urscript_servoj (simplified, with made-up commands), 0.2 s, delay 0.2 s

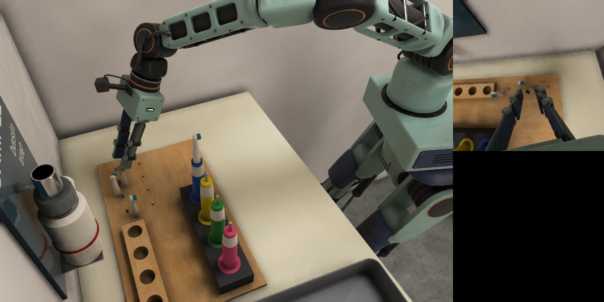R joints -27 58 -48 77 -108 -52 -70, 734 59 110, 39 21 -90, 48 -88 0, 30. Torso joints 398. Base. Camera 557 667 721, -7 -70 -71, -99 10 0
servoj([-0.4769, 1.0137, -0.8370, 1.3523, -1.8835, -0.8998, -1.2222])
rq_move(199)
set_torso([0.398])
set_base([0.000, 0.000, 0.0000])

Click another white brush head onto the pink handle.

servoj([-0.4583, 1.0571, -0.7990, 1.3546, -1.8427, -0.8562, -1.2639])
